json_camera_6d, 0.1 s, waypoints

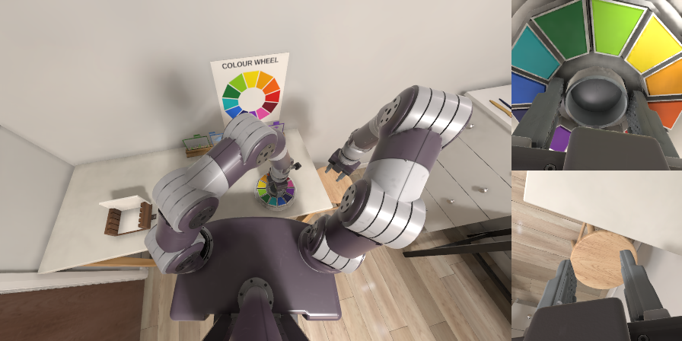R 337 15 736, 0 50 87, -68 -64 36, 46. L 93 80 790, 0 49 87, -28 -84 47, 65. Base. Head 0 60. Camera 1560, 0 -50 -87
{"right": {"position": [0.337, 0.015, 0.736], "rotation": [-0.732, 0.590, -0.339, -0.681, -0.636, 0.363], "gripper": 0.046}, "left": {"position": [0.093, 0.080, 0.790], "rotation": [-0.960, 0.246, -0.134, -0.280, -0.838, 0.469], "gripper": 0.065}, "base": [0.000, 0.000, 0.000], "head": [-0.001, 1.051]}

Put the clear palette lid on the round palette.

{"right": {"position": [0.337, 0.015, 0.736], "rotation": [-0.732, 0.591, -0.338, -0.681, -0.636, 0.364], "gripper": 0.046}, "left": {"position": [0.093, 0.078, 0.786], "rotation": [-0.964, 0.231, -0.132, -0.266, -0.839, 0.475], "gripper": 0.065}, "base": [0.000, 0.000, 0.000], "head": [0.003, 1.039]}
